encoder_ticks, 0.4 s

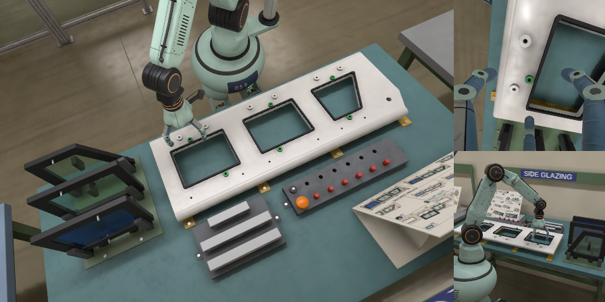R joints 48 14 112 10 48 -38, 278 -320 109, 0 0 -100, 96 -28 0, 108, tips 0 -63 149, 54 31 149, -54 31 149. Torso joints 232. Base. Camera 809 -328 866, -46 11 -88, 43 90 -11
2596,2208,3323,2157,2592,1617,108,0,-63,149,54,31,149,-54,31,149,232,0,0,2048

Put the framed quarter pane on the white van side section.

2596,2208,3323,2157,2592,1616,142,0,-82,146,71,41,146,-71,41,146,232,0,0,2048
